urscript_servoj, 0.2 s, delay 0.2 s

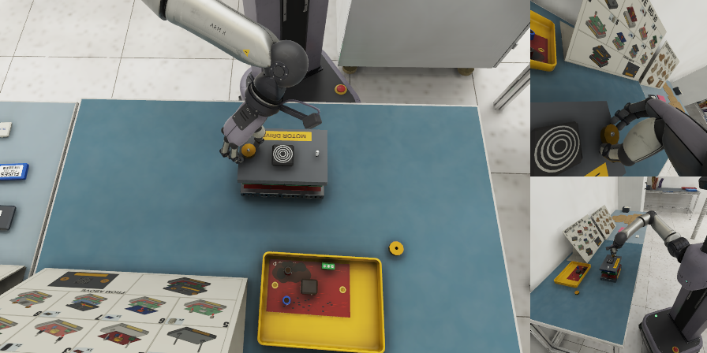R joints 162 68 15 118 -105 -96 120, 407 -382 121, 0 0 -100, 7 -100 0, 30, tips 11 17 105, 20 59 105, 5 61 105, -8 35 48. Torso joints 621. Base. Camera 711 -471 775, -34 13 -93, 47 88 -5
servoj([2.8361, 1.1836, 0.2686, 2.0560, -1.8262, -1.6740, 2.1005])
rq_move(159)
set_thumb([0.011, 0.017, 0.105])
set_index([0.020, 0.059, 0.105])
set_middle([0.005, 0.061, 0.105])
set_ring([-0.008, 0.035, 0.048])
set_torso([0.621])
set_base([0.000, 0.000, 0.0000])

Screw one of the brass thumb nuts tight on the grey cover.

servoj([2.8776, 1.7986, 0.5304, 2.2080, -2.2318, -1.7078, 1.1914])
rq_move(151)
set_thumb([0.012, 0.017, 0.105])
set_index([0.020, 0.061, 0.105])
set_ring([-0.008, 0.034, 0.054])
set_base([0.000, 0.000, 0.0001])
